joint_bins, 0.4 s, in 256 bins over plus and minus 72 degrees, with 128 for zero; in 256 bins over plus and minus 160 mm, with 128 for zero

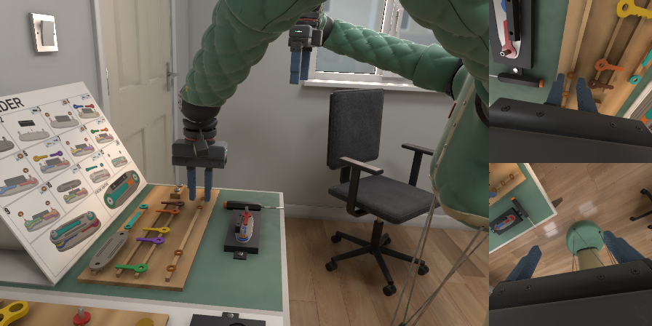R joints 105 22 -79 118 -71 97 -81, 537 84 1114, 0 0 -100, 0 -100 0, 110. L joints -50 129 34 116 103 -60 -26, 685 345 867, 0 0 -100, 97 26 0, 23. Torso joints 564. Base. Camera 359 993 1190, 31 -89 -32, -94 -34 4

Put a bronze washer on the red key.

128 128 128 128 128 128 128 255 126 128 127 128 126 130 129 54 128 128 128 128
